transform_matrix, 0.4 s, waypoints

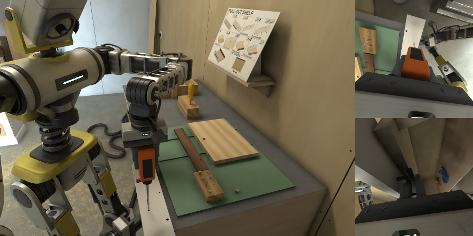R 354 -27 791, 36 93 0, 0 0 -100, 11. L 366 -46 1032, -1 0 -100, -78 -63 0, 42. Base. Camera 615 -460 1431, -32 82 -48, 93 37 2
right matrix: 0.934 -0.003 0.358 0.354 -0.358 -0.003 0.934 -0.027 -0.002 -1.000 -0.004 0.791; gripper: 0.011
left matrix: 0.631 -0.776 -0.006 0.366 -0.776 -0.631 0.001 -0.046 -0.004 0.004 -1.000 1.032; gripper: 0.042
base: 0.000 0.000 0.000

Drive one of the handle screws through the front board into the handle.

right matrix: 0.934 -0.002 0.358 0.354 -0.358 0.000 0.934 -0.027 -0.002 -1.000 -0.001 0.792; gripper: 0.000
left matrix: 0.631 -0.776 -0.005 0.366 -0.776 -0.631 0.000 -0.047 -0.003 0.004 -1.000 1.023; gripper: 0.032
